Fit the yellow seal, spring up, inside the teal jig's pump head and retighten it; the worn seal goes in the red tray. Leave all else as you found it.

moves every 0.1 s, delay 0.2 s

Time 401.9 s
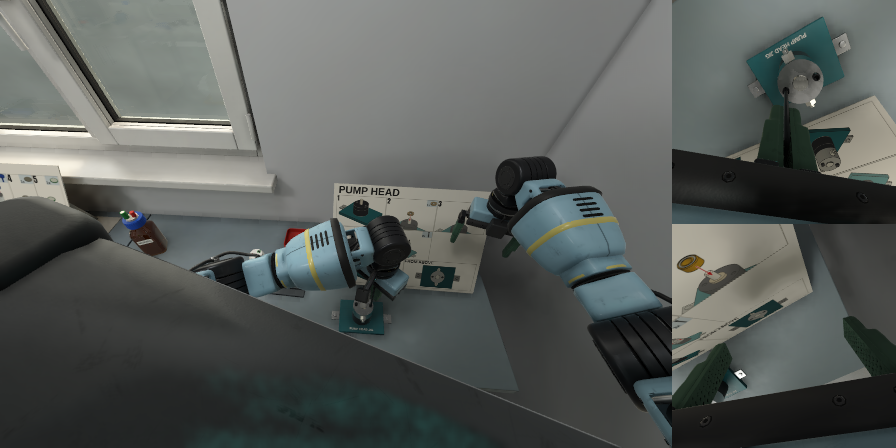C548 R589633347500600500593500462110e594582271 L525652325500600500416500554004e451609305 E522548

L494500500500440500500
L494500499500440500500e507514479
L494500498500441500500
L495501497500441500500
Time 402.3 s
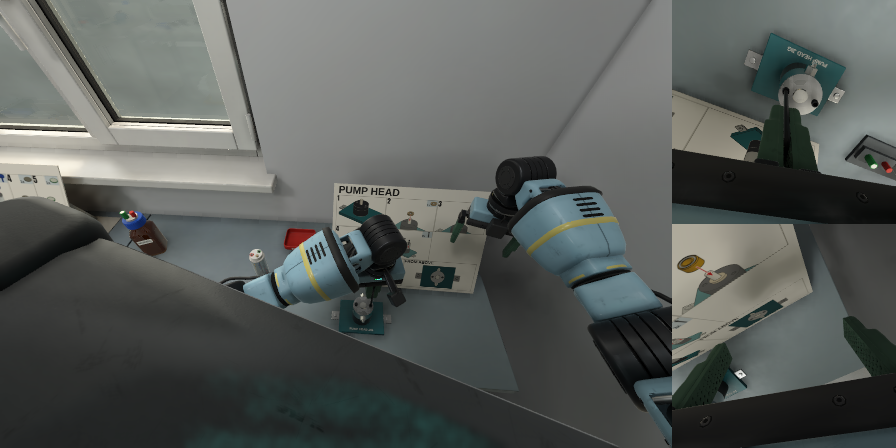C548 R589633347500600500593500462110e594582270 L523652325500600500402500479004e453614297 E522548

L496500497500445500500
L497497498500468500500
L499494500500495501500
L501495502500526501500
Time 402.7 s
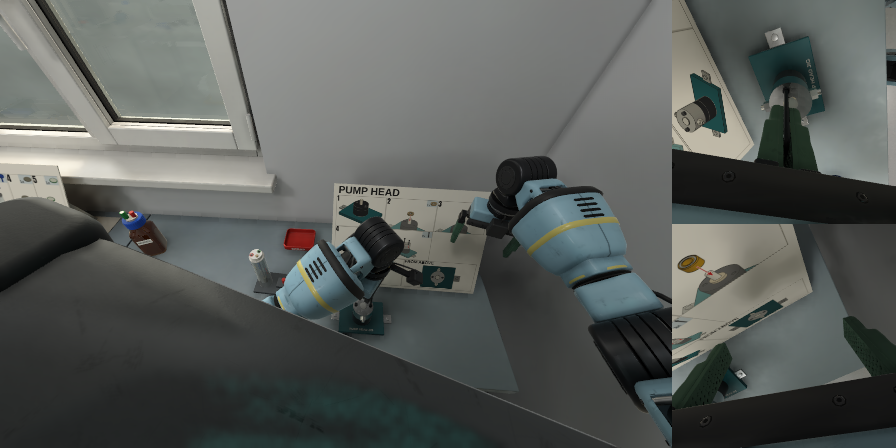C548 R589633347500600500593500462110e594582270 L521652324500600501448501415004e458620286 E522548

L504498503500549500500e488488527
L505500503499558500500e486485530
L505499502499559500500e489485528
L505500500500559500500e491485525
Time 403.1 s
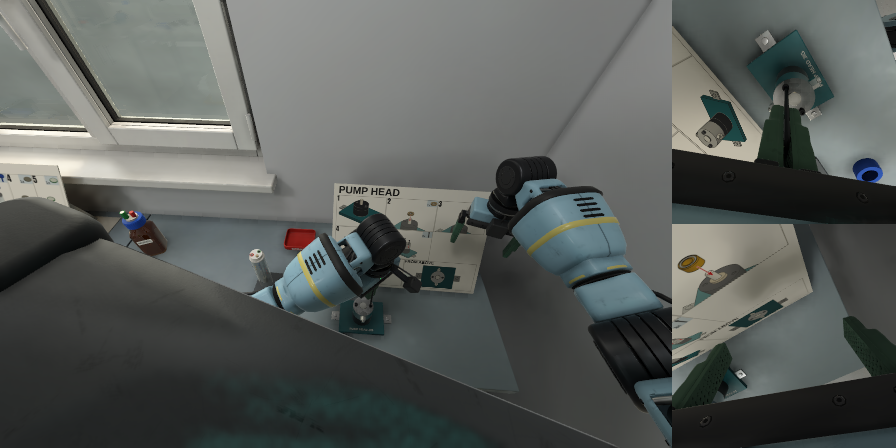C548 R589633347500600500593500462110e594582270 L522650325499600501416500446004e456618291 E522548

L506500499500559500500
L506499499500559501500
L505500498500560501500
L504500497500560501500
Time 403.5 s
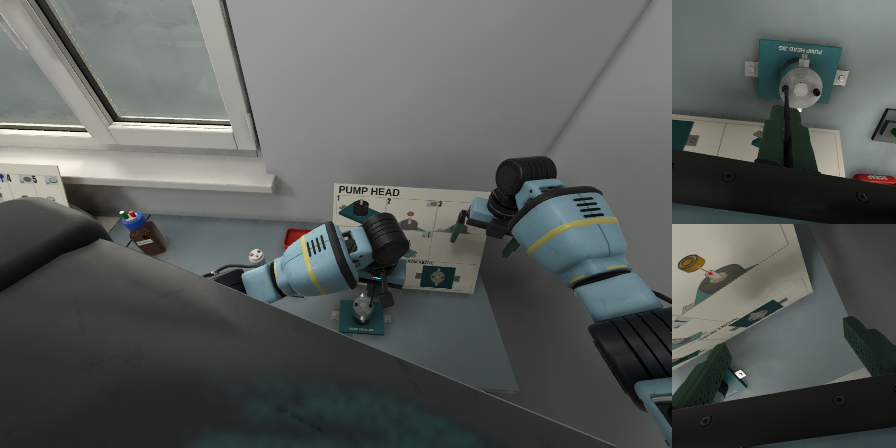C548 R589633347500600500593500462110e594582270 L524650325500600501405500531004e452611302 E522548

L503500496499559500500
L502500495499559500500
L502500495500559500500
L500499495500559501500
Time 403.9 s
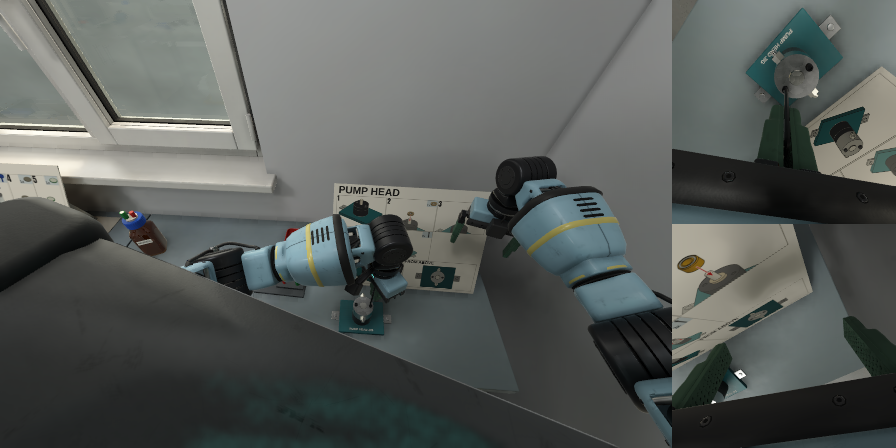C548 R589633347500600500593500462110e594582270 L525650324500600500464500593004e451604310 E522548

L499499495500559501500
L498500495500560500500
L497500496500560500500
L496500497500559501500
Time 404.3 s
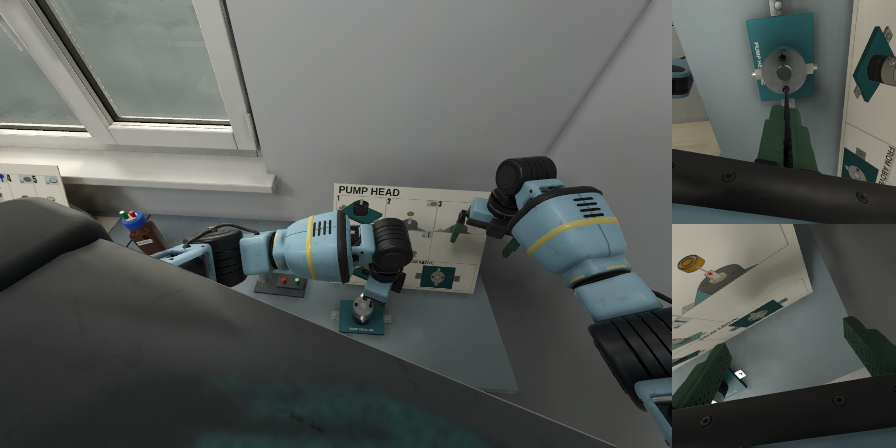C548 R589633347500600500593500462110e594582270 L525650321500600500559500581004e449596317 E522548

L496500498500559501500
L495500499500559500500
L495500500500559500500
L495500501500560501500
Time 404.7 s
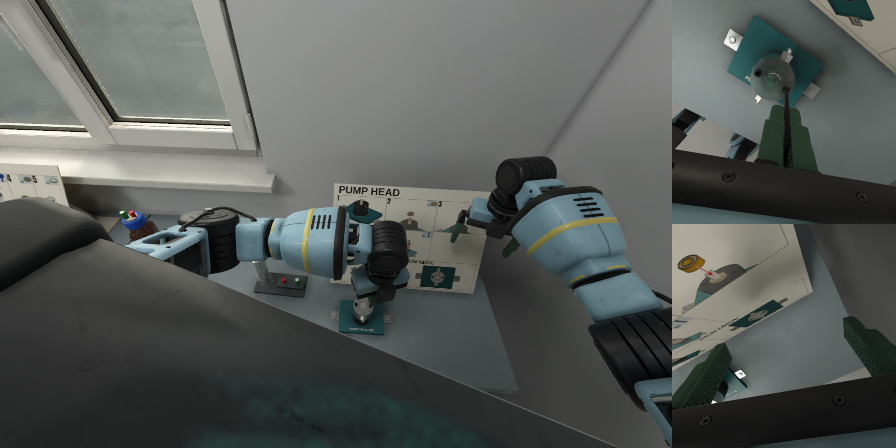C548 R589633347500600500593500462110e594582270 L524650320499600500599501517004e448591321 E522548

L495499502500560501500
L496499503500559500500
L497500503500555500500
L498502502500535501500
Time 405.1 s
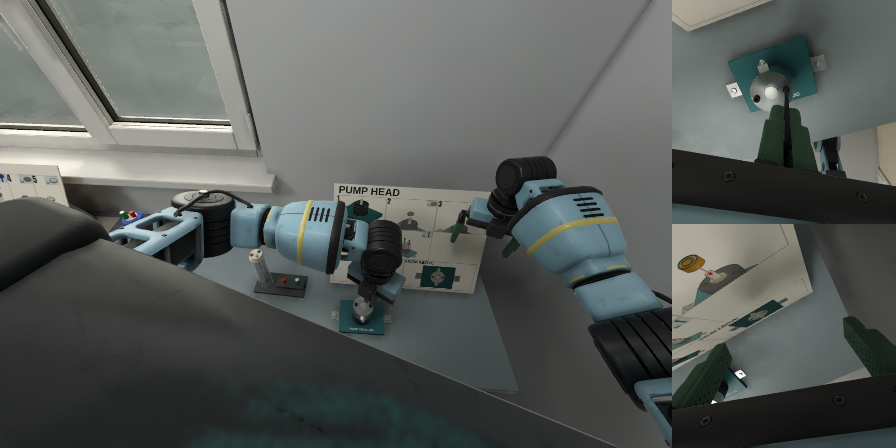C548 R589633347500600500593500462110e594582270 L521650321499600500575501434004e446584325 E522548

L499503501
L500504500500502500500
L500505500
hold
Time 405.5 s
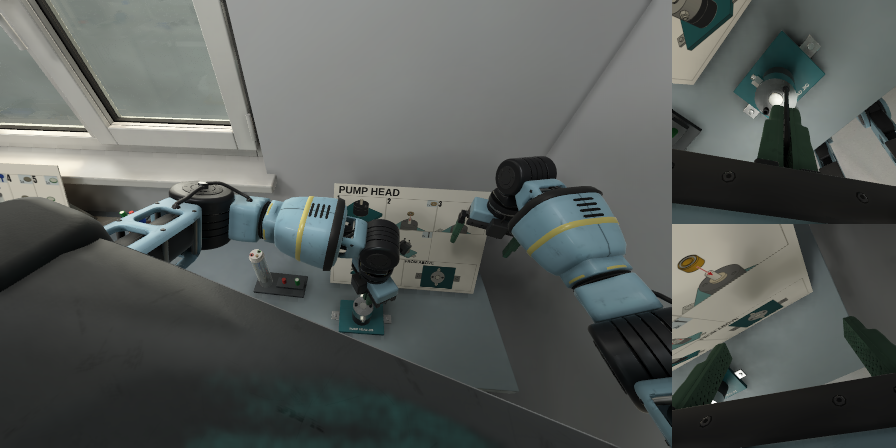C548 R589633347500600500593500462110e594582270 L521651322499600500542500409004e446581327 E522548

hold
hold
hold
L500500500
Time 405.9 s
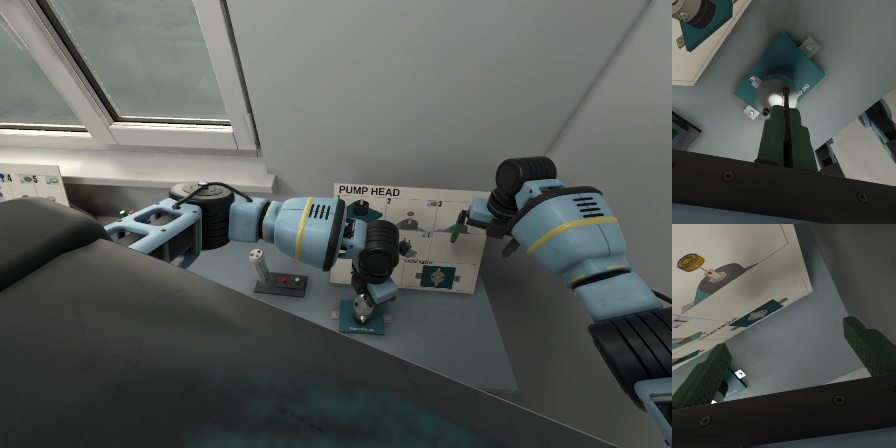C548 R589633347500600500593500462110e594582270 L521651322500600500542500409004e446581327 E522548

L500498500
hold
L500499500
L499503500
L500505500
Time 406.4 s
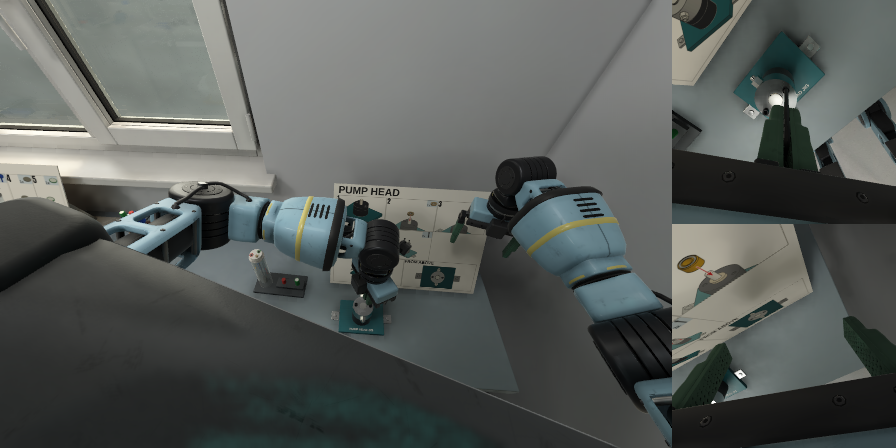C548 R589633347500600500593500462110e594582270 L521651321500600500542500409004e446581326 E522548

L500504500
hold
hold
hold
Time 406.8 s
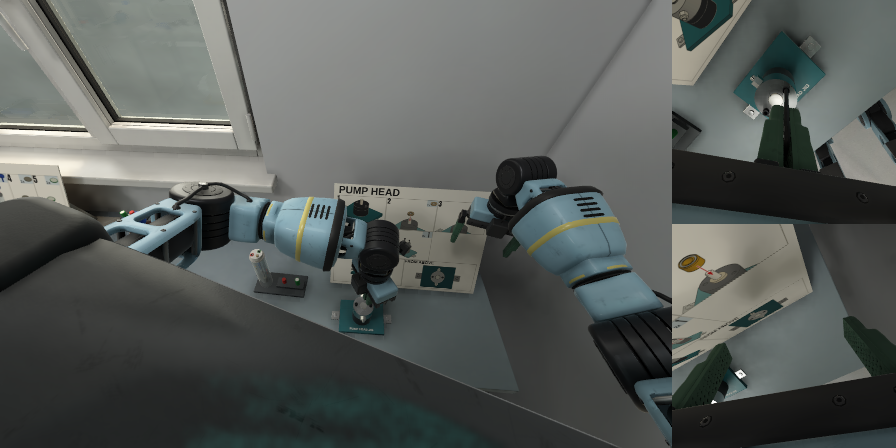C548 R589633347500600500593500462110e594582271 L521651322500600500542501409004e446581327 E522548

L500495500
L500487500
L500483500
L500486500
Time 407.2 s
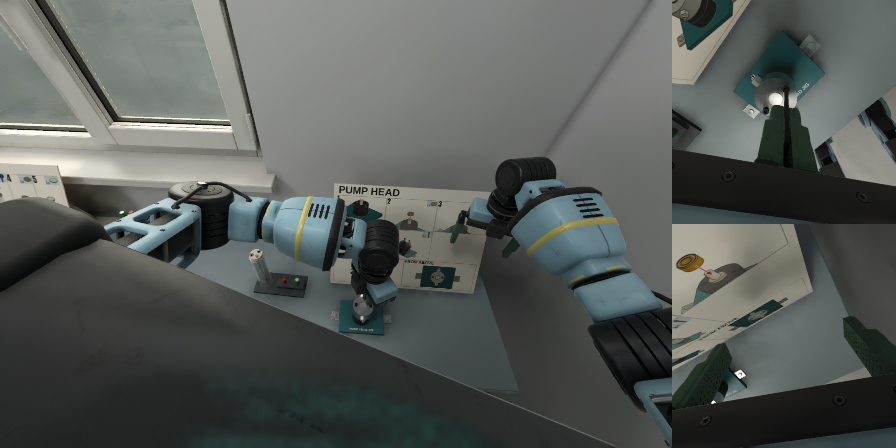C548 R589633347500600500593500462110e594582270 L521650321500600500542500409004e446581326 E522548

hold
L500500500
L500503500
hold
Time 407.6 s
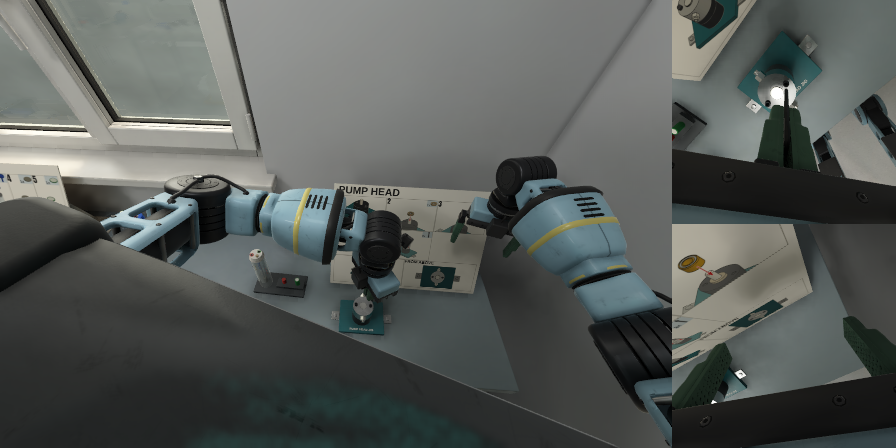C548 R589633347500600500593500462110e594582270 L521645322500600500542500409004e445578328 E522548

hold
hold
L500508499500498500500
L500515499500496500500
L500513499
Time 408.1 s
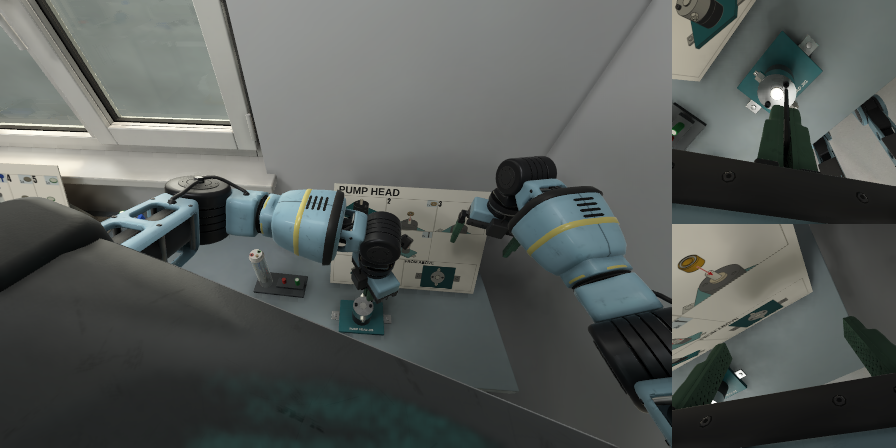C548 R589633347500600500593500462110e594582270 L521646322500600500542501409004e445579328 E522548

L500507501
L500505500
L500505500
L500504500
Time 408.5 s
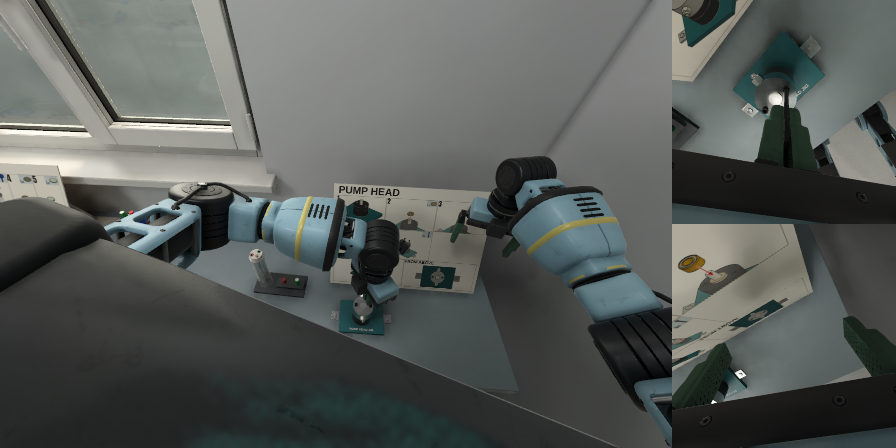C548 R589633347500600500593500462110e594582270 L521651321500600500545501411004e446581326 E522548

hold
hold
L500499500
L500497500
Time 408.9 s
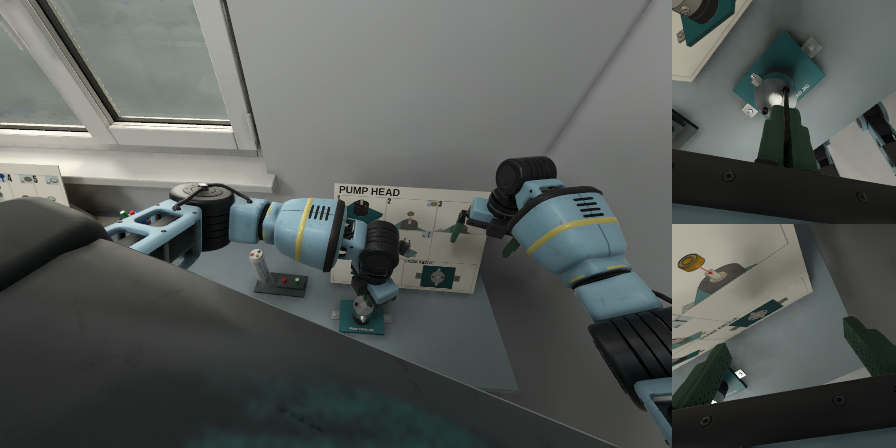C548 R589633347500600500593500462110e594582271 L521651322499600501545501411004e446582326 E522548

hold
L500499500
L500503500
L500505500
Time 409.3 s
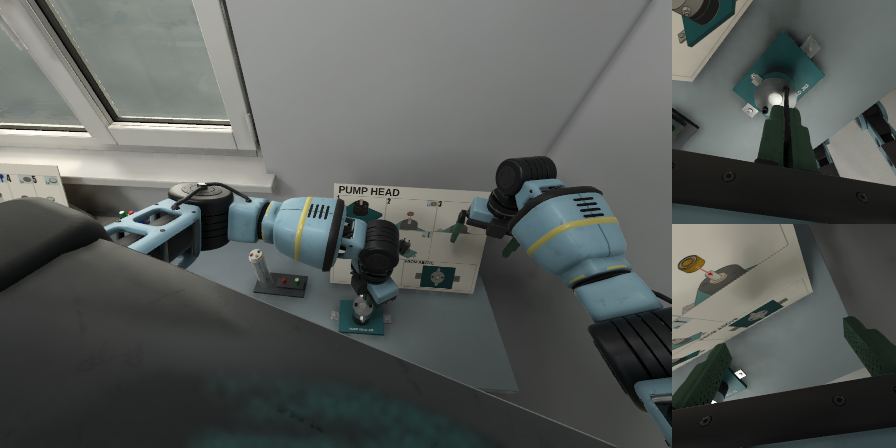C548 R589633347500600500593500462110e594582270 L521650321500600500545501411004e446581326 E522548

L500504500
hold
hold
L500495500
L500486500
